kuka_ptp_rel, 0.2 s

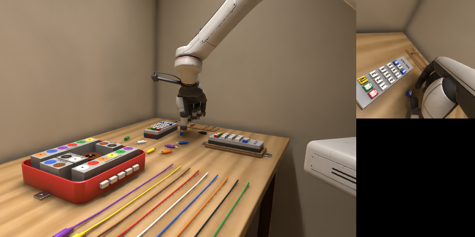R joints -34 41 93 -66 47 89, 671 285 25, -1 -1 -100, 90 -44 -1, 11, tips 24 43 155, 25 90 157, 9 62 105, -14 57 93, -31 56 85. Torso joints 493. Base. Camera -249 635 281, 92 -32 -21, -32 -95 3

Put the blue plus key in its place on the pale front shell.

PTP_REL {A1 0.21, A2 0.77, A3 -0.35, A4 -0.50, A5 -1.19, A6 -0.10}
